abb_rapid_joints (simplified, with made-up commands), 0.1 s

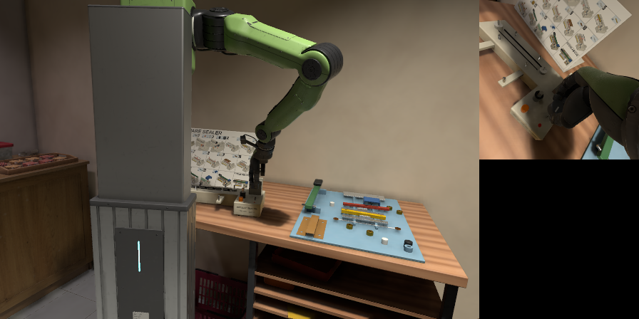R joints -64 56 125 -28 48, 169 -301 938, -11 1 -99, 98 16 -11, 24, tips 16 27 124, 24 66 125, 6 66 125, -10 43 56. Torso joints 900. Base. Camera -882 -304 1235, 98 6 -20, 7 -100 4
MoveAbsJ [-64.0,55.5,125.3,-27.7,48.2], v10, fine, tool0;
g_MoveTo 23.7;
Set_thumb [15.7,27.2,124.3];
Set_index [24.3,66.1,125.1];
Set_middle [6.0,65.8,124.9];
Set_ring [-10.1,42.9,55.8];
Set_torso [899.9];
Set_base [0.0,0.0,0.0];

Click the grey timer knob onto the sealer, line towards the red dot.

MoveAbsJ [-62.4,49.4,120.3,-22.6,43.5], v300, fine, tool0;
g_MoveTo 8.7;
Set_thumb [16.8,35.1,122.4];
Set_index [23.8,62.7,124.3];
Set_middle [6.0,62.3,123.7];
Set_ring [-10.1,43.0,55.9];
